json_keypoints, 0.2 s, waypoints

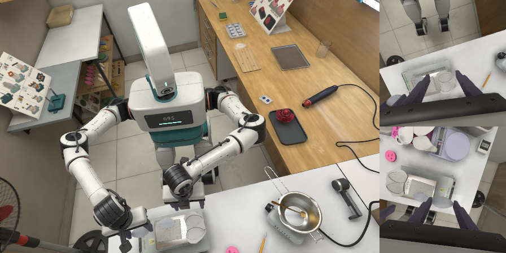R 563 -125 184, 1 0 -100, 23 -97 0, 68. L 493 59 193, -1 0 -100, 1 100 0, 82. Base. Camera 726 143 990, -60 -6 -80, 5 99 -12
{"right": {"points": [562.2, -125.6, 304.3, 553.3, -82.5, 184.3, 573.6, -168.1, 184.3]}, "left": {"points": [494.0, 58.5, 313.3, 493.3, 109.8, 193.3, 492.7, 7.5, 193.2]}, "base": [0.0, 0.0, 0.000]}

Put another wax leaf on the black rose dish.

{"right": {"points": [557.8, -174.6, 319.1, 542.9, -134.2, 199.2, 572.0, -214.7, 199.0]}, "left": {"points": [508.9, 14.8, 297.3, 508.9, 65.9, 177.3, 508.8, -36.3, 177.3]}, "base": [-0.1, 0.0, 0.000]}
